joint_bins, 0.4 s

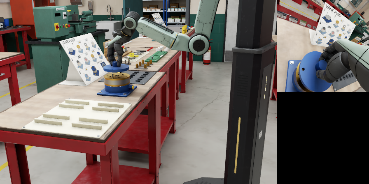R joints -28 3 113 -25 -86 38, 550 166 157, 2 0 -100, 97 -26 2, 29, tips 20 31 149, 30 79 150, 8 79 150, -13 52 67. Torso joints 813. Base. Camera -507 1352 490, 58 -76 -30, -80 -60 -2

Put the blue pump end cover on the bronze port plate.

128 125 124 128 135 131 31 128 128 128 128 128 128 128 128 128 128 128 128 128 128 128 128
